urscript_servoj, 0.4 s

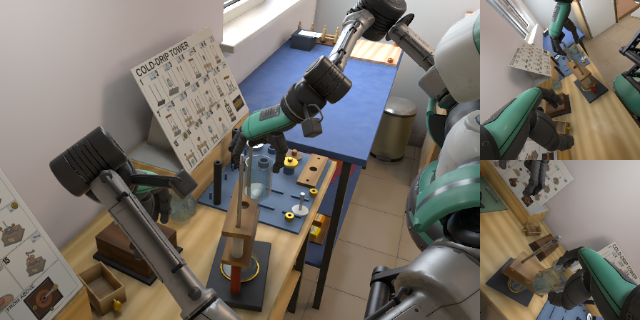R joints 126 21 -99 116 79 -81 80, 411 39 1092, 3 -15 -99, 97 25 -1, 49, tips 15 14 124, 24 78 126, 6 77 125, -10 43 56, -22 41 51. L joints 72 60 -39 87 106 -97 -50, 490 298 1100, 0 0 -100, -21 98 0, 66, tips 15 -6 124, 24 -86 125, 6 -87 126, -10 -40 66, -21 -39 60. Torso joints 269. Base. Camera 186 704 1565, 31 -78 -55, -92 -40 4
servoj([2.1971, 0.3692, -1.7203, 2.0287, 1.3755, -1.4164, 1.3900]) # right
rq_move(125) # right
set_thumb([0.015, 0.014, 0.124]) # right
set_index([0.024, 0.078, 0.126]) # right
set_middle([0.006, 0.077, 0.125]) # right
set_ring([-0.010, 0.043, 0.056]) # right
set_little([-0.022, 0.041, 0.051]) # right
servoj([1.2506, 1.0418, -0.6731, 1.5159, 1.8540, -1.6970, -0.8701]) # left
rq_move(81) # left
set_thumb([0.015, -0.006, 0.124]) # left
set_index([0.024, -0.086, 0.125]) # left
set_middle([0.006, -0.087, 0.126]) # left
set_ring([-0.010, -0.040, 0.066]) # left
set_little([-0.021, -0.039, 0.060]) # left
set_torso([0.269])
set_base([0.000, 0.000, 0.0000])

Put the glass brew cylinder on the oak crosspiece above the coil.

servoj([2.1741, 0.3379, -1.7554, 1.9497, 1.3439, -1.3674, 1.3549]) # right
rq_move(164) # right
set_thumb([0.016, 0.029, 0.122]) # right
set_index([0.023, 0.070, 0.125]) # right
set_middle([0.006, 0.069, 0.123]) # right
set_ring([-0.010, 0.044, 0.055]) # right
set_little([-0.021, 0.041, 0.051]) # right
servoj([1.2500, 1.0428, -0.6725, 1.5166, 1.8552, -1.6966, -0.8700]) # left
set_index([0.024, -0.087, 0.125]) # left
set_base([0.000, 0.000, -0.0001])
